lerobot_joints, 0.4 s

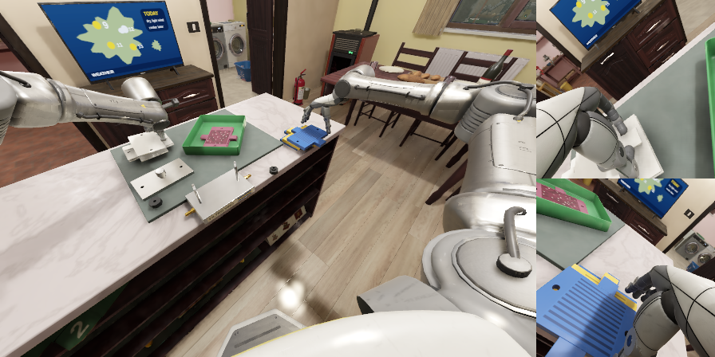R joints 69 78 -69 89 94 -47 2, 732 -445 68, 1 1 -100, 91 40 1, 104, tips 8 -12 132, 25 114 134, 6 114 135, -11 115 130. L joints 104 33 -123 67 83 -48 87, 870 185 56, 1 4 -100, -93 -38 -2, 9, tips 17 -33 123, 18 -69 124, 7 -48 70, -11 -45 63. Torso joints 626. Base. Head -19 46. Camera 134 -28 466, 66 -22 -72, -32 -95 0
{"right_j1.pos": 69.5, "right_j2.pos": 78.1, "right_j3.pos": -69.5, "right_j4.pos": 88.9, "right_j5.pos": 94.3, "right_j6.pos": -46.7, "right_j7.pos": 2.3, "right_grip.pos": 100, "right_thumb_x.pos": 8.5, "right_thumb_y.pos": -12.1, "right_thumb_z.pos": 132.3, "right_index_x.pos": 25.1, "right_index_y.pos": 114.3, "right_index_z.pos": 134.2, "right_middle_x.pos": 6.2, "right_middle_y.pos": 114.5, "right_middle_z.pos": 134.6, "right_ring_x.pos": -11.3, "right_ring_y.pos": 115.1, "right_ring_z.pos": 130.4, "left_j1.pos": 104.1, "left_j2.pos": 33.0, "left_j3.pos": -123.2, "left_j4.pos": 67.1, "left_j5.pos": 83.1, "left_j6.pos": -48.1, "left_j7.pos": 86.9, "left_grip.pos": 9, "left_thumb_x.pos": 16.7, "left_thumb_y.pos": -32.9, "left_thumb_z.pos": 122.7, "left_index_x.pos": 17.9, "left_index_y.pos": -69.4, "left_index_z.pos": 123.9, "left_middle_x.pos": 7.3, "left_middle_y.pos": -47.7, "left_middle_z.pos": 70.2, "left_ring_x.pos": -10.7, "left_ring_y.pos": -45.4, "left_ring_z.pos": 62.8, "t1.pos": 626.1, "forward.pos": 0.0, "left.pos": 0.0, "turn_left.pos": 0.0, "pan.pos": -18.6, "tilt.pos": 45.7}

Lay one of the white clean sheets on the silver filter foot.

{"right_j1.pos": 69.5, "right_j2.pos": 78.2, "right_j3.pos": -69.5, "right_j4.pos": 89.0, "right_j5.pos": 94.4, "right_j6.pos": -46.8, "right_j7.pos": 2.4, "right_grip.pos": 100, "right_thumb_x.pos": 8.6, "right_thumb_y.pos": -12.1, "right_thumb_z.pos": 132.4, "right_index_x.pos": 25.3, "right_index_y.pos": 113.8, "right_index_z.pos": 134.3, "right_middle_x.pos": 7.0, "right_middle_y.pos": 114.3, "right_middle_z.pos": 134.4, "right_ring_x.pos": -11.3, "right_ring_y.pos": 115.0, "right_ring_z.pos": 130.4, "left_j1.pos": 109.6, "left_j2.pos": 35.1, "left_j3.pos": -121.7, "left_j4.pos": 68.6, "left_j5.pos": 87.8, "left_j6.pos": -51.9, "left_j7.pos": 82.5, "left_grip.pos": 0, "left_thumb_x.pos": 17.7, "left_thumb_y.pos": -42.8, "left_thumb_z.pos": 119.6, "left_index_x.pos": 19.5, "left_index_y.pos": -59.3, "left_index_z.pos": 119.9, "left_middle_x.pos": 7.3, "left_middle_y.pos": -48.7, "left_middle_z.pos": 68.2, "left_ring_x.pos": -10.7, "left_ring_y.pos": -46.0, "left_ring_z.pos": 61.4, "t1.pos": 625.5, "forward.pos": 0.0, "left.pos": -0.2, "turn_left.pos": 0.0, "pan.pos": -18.6, "tilt.pos": 45.7}
